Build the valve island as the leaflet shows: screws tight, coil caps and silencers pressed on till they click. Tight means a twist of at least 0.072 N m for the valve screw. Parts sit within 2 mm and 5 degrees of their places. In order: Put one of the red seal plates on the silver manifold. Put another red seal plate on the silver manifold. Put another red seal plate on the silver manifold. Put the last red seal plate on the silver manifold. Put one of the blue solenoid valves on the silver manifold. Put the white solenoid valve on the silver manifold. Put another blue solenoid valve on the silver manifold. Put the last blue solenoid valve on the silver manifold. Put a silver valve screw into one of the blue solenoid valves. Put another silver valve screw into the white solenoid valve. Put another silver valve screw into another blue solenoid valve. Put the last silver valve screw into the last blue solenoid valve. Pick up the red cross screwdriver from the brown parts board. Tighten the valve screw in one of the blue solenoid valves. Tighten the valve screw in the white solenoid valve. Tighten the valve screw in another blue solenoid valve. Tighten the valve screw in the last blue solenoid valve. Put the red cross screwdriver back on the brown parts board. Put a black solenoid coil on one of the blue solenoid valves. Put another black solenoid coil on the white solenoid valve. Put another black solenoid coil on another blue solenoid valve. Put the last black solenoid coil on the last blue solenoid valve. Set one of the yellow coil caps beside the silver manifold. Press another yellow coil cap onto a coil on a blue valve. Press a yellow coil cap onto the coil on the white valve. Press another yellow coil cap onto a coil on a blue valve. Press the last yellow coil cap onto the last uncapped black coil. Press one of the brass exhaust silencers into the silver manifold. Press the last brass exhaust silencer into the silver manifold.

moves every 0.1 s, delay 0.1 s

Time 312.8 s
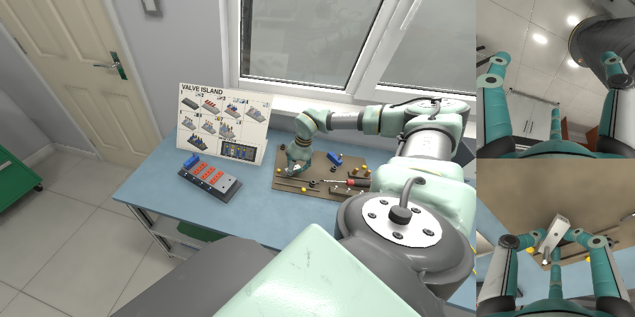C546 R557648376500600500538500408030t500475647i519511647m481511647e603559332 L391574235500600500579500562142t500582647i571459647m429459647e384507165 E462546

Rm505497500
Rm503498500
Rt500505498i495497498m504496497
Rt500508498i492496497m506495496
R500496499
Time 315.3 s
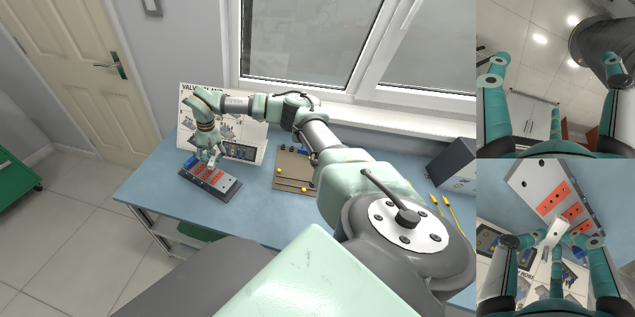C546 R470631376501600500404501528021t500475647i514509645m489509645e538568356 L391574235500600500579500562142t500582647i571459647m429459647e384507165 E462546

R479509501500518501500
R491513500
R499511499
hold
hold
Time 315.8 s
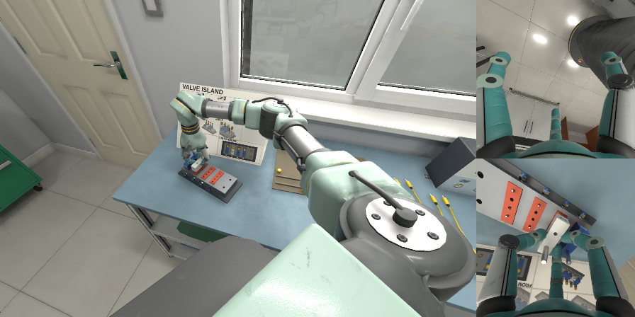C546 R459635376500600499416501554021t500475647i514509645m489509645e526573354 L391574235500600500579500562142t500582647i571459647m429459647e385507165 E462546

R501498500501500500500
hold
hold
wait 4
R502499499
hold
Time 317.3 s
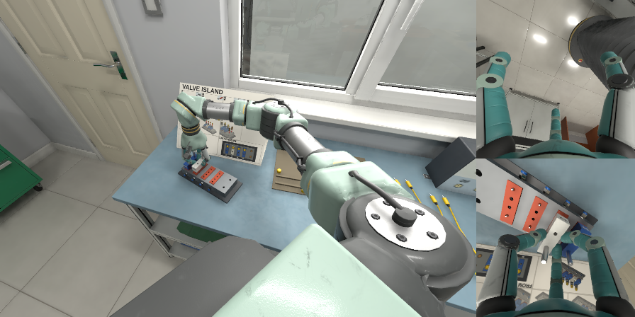C546 R460635376500600500416500554021t500475647i514509645m489509645e527573355 L391574235500600500579500562142t500582647i571459647m429459647e384507165 E462546

R499500499495501499500
hold
R500500500
R501502499
R501504499
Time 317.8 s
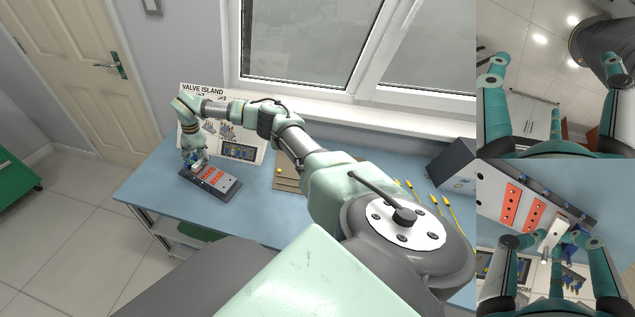C546 R459636376501600495417504555021t500475647i514509645m489509645e525573354 L391574235500600500579500562142t500582647i571459647m429459647e385507165 E462546

R502506499
R501505500
hold
hold
hold
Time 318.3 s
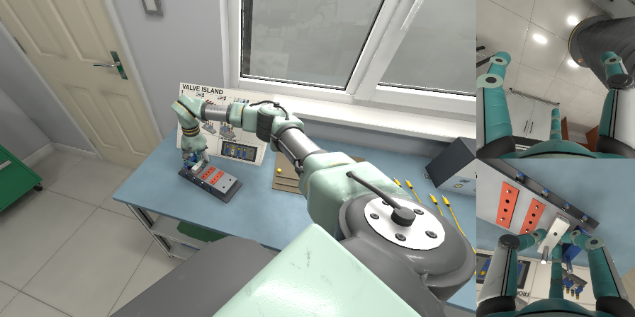C546 R459638376501600495416504555021t500475647i514509645m489509645e524574354 L391574235500600500579500562142t500582647i571459647m429459647e385507165 E462546

Rt500504499i499498499m502497499
Rt500501500i500499500m500499500
Rt500499500i501501500m499501500
Rt500498500i503501500m497501500
Rt500496500i504502500m496501500
Rt500496500i504502500m496501500
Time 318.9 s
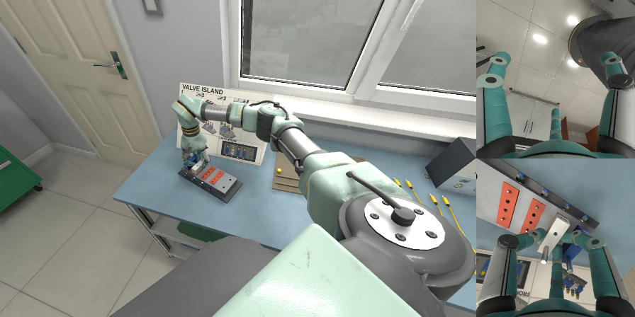C546 R459638376501600495416504555025t500473647i515511645m487511645e524574354 L391574235500600500579500562142t500582647i571459647m429459647e385507165 E462546

Rt500499500m497501500
Rt500502500
hold
Ri501500500m499501500
R501493499i503501501m495502501
R501480499i504501501m494502501
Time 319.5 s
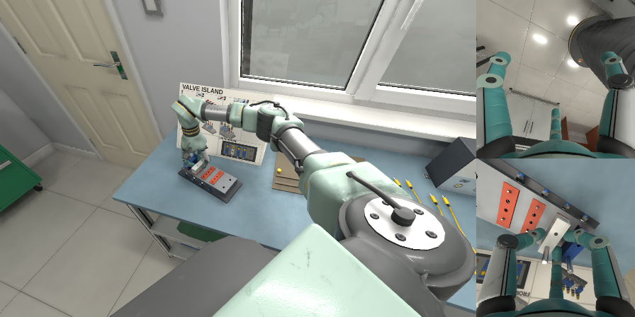C546 R459638376501600495416504555031t500473647i519512645m484512645e524574354 L391574235500600500579500562142t500582647i571459647m429459647e384507165 E462546

R506467499500498500500i504501501m494501501
R517460499500494501500
R533464498500488501500
R550477497500481501500
R562491496500476501500
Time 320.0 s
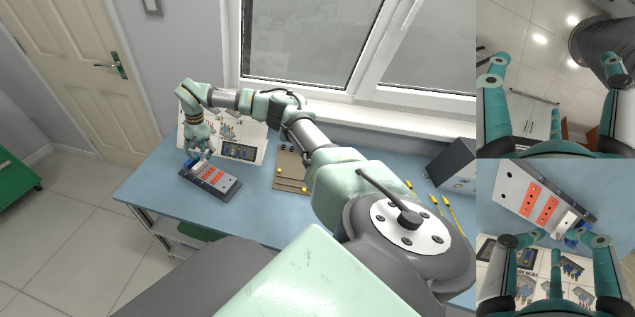C546 R467625376501600496412503547037t500473647i523513646m477514646e531567356 L391574235500600500579500562142t500582647i571459647m429459647e385507165 E462546

R568499496500474501500
R569501496500473501500
R568501496500473501500
R568501496500473501500
R568500496500474500500
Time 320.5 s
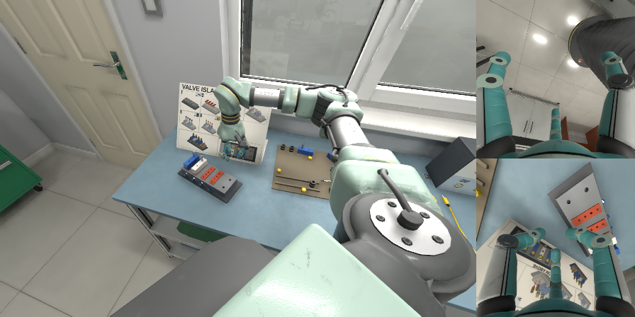C546 R493624375500600497401501511037t500473647i523513646m477514646e560563355 L391574235500600500579500562142t500582647i571459647m429459647e384507165 E462546

R568500497500474500500
R568501500500473500500
R567502504500472501500
R566503509501472501500
R565504514501472500500
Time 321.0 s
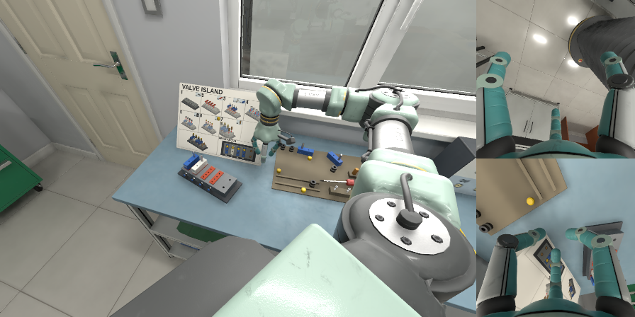C546 R527625376500600497406499465037t500473647i523513646m477514646e587560345 L391574235500600500579500562142t500582647i571459647m429459647e384507165 E462546

R564504520501472500500
R562505526501472500500
R559506531501472500500
R556507535501472500500
R554507538501472500500
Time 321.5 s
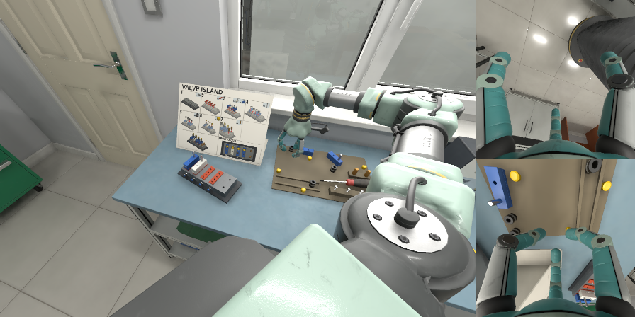C546 R555628387500600499430499428037t500473647i523513646m477514646e600557335 L391574235500600500579500562142t500582647i571459647m429459647e384507165 E462546

R553508539501473500500
R551512538501473500500e487503511
R544516532501477499500
R527521520502485499500
R512522508
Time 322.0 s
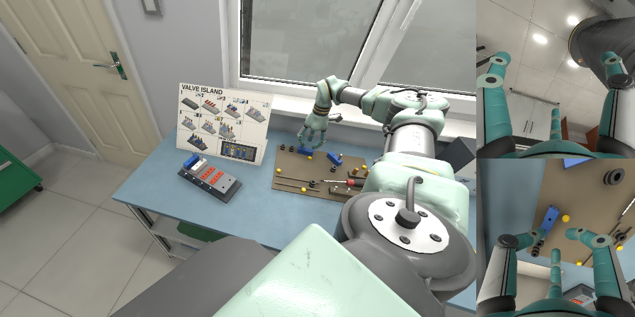C546 R578635404500600499464499407037t500473647i523513646m477514646e596559338 L391574235500600500579500562142t500582647i571459647m429459647e384507165 E462546

R503515500
R500505499
hold
hold
hold
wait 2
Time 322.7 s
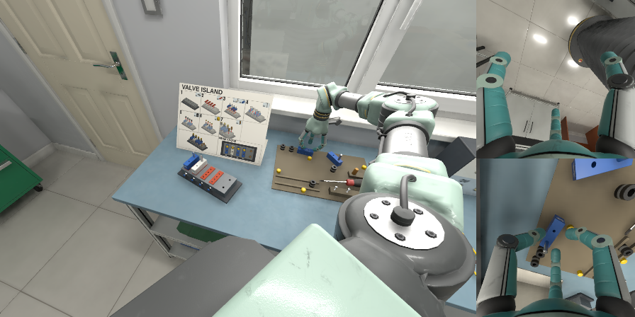C546 R579640405500600500467500406037t500473647i523513646m477514646e594561339 L391574235500600500579500562142t500582647i571459647m429459647e384507165 E462546

R498498498
hold
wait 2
R498507498t500496499i504502500m496502500
R498515497
R498518497t500497500
